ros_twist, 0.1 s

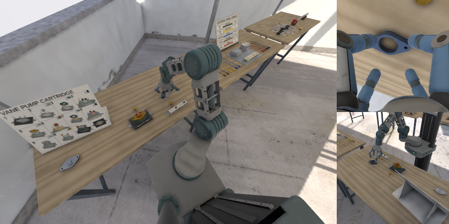R 595 -107 81, 33 -7 -94, 23 97 0, 76, tips 0 -47 157, 47 0 157, 0 47 157, -47 0 157. Base. Camera 5 133 719, 51 -23 -83, -41 -91 0

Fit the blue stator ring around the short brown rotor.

twist: {linear: {x: 0.035, y: -0.027, z: -0.025}, angular: {x: -0.01, y: 0.05, z: 0.03}}
gripper: {position: 0.076}
thumb: {thumb_x: 0.000, thumb_y: 0.000, thumb_z: 0.000}
index: {index_x: 0.000, index_y: 0.000, index_z: 0.000}
middle: {middle_x: 0.000, middle_y: 0.000, middle_z: 0.000}
ring: {ring_x: 0.000, ring_y: 0.000, ring_z: 0.000}
cmd_vel: {linear: {x: 0.000, y: 0.000}, angular: {z: 0.00}}
